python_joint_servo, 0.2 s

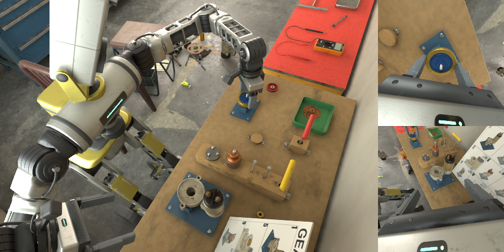R joints 12 65 38 135 -65 88 -22, 312 -243 217, 47 67 -58, 88 -40 25, 110. L joints 93 65 -83 106 -86 99 -98, 418 312 63, 0 0 -100, -66 75 0, 70. Torso joints 282. Base. Camera 559 -258 731, -34 46 -82, 88 46 -11
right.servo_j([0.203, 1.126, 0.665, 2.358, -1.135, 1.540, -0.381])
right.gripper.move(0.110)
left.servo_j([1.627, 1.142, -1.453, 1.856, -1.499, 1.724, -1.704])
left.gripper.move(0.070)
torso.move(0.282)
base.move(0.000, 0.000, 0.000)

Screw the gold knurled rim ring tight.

right.servo_j([0.203, 1.126, 0.664, 2.358, -1.135, 1.539, -0.381])
left.servo_j([1.620, 1.138, -1.445, 1.851, -1.503, 1.731, -1.885])
left.gripper.move(0.060)
